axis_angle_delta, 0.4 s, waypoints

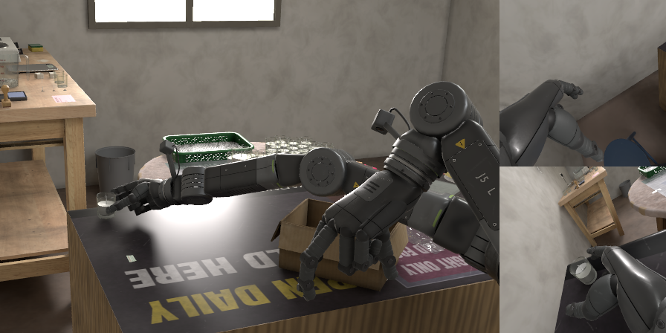R 613 -846 44, 90 -18 -40, -24 -97 -10, 96, tips 15 3 124, 23 124 115, 4 123 122, -10 40 66, -21 39 59. L 498 -20 236, 0 0 -100, -100 0 0, 96, tips 15 12 123, 23 -106 124, 6 -106 125, -10 -40 66, -21 -39 60. Camera 916 625 618, -38 -87 -31, -92 39 3

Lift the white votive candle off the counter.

right position: 5.2 5.9 -0.3; rotation: 0.11 0.01 0.99 8.7; thumb: -0.1 -0.1 0.0; index: 0.0 0.0 0.0; middle: 0.0 0.0 0.0; ring: 0.0 0.0 0.0; little: -0.1 0.0 0.0
left position: 0.0 0.0 0.0; rotation: -0.86 -0.48 0.17 0.1; thumb: 0.0 0.0 0.0; index: -0.1 0.0 0.0; middle: 0.0 0.0 0.0; ring: 0.0 0.0 0.0; little: 0.0 0.0 0.0
